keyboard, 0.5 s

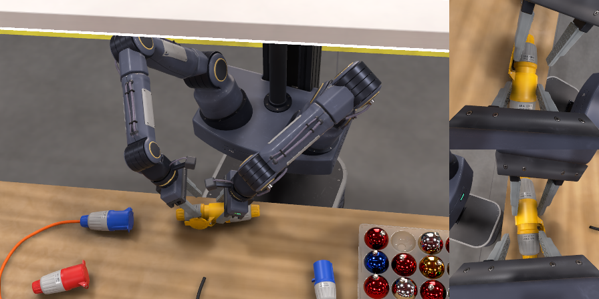R -161 1506 969, 50 86 -8, 1 -10 -99, 57. L -96 1518 955, -43 89 12, -1 -14 99, 49. Base. Camera 1564, -5 80 60, 100 6 0

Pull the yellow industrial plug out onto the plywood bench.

R> d14 f13 s12 i6 e6 L> f3 w1 k3 x8
